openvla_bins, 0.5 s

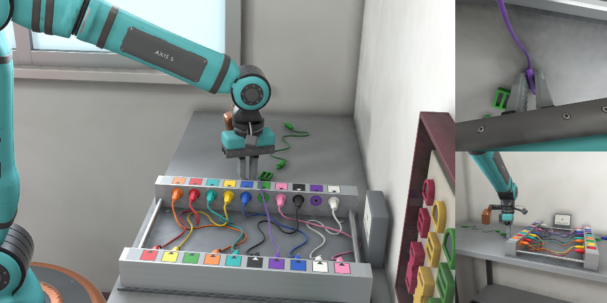R 45 67 1395, -1 91 41, -97 10 -24, 12. Camera 651, 0 -91 -41

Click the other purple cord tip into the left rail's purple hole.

135 81 96 128 138 133 1
